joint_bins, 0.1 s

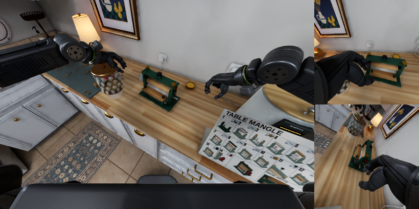R joints 89 78 -76 130 87 -64 18, 433 -233 337, 0 0 -100, 82 58 0, 26, tips 13 20 104, 20 59 105, 5 59 106, -8 34 55, -18 33 50. L joints 107 59 -103 103 93 -40 56, 576 164 366, -1 -57 -82, -100 3 -1, 27, tips 12 -19 105, 20 -59 106, 5 -59 106, -8 -34 55, -18 -33 50. Torso joints 909. Base. Head 0 52. Camera 128 -3 657, 61 0 -79, 0 -100 0

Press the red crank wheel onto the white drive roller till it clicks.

128 128 128 128 128 128 128 85 128 128 128 128 128 128 128 128 128 128 128 128 128 128 128 128 128 128 128 128 128 128 87 128 128 128 128 128 128 128 128 128 128 128 128 128 128 128 128 133 142 125 128 128
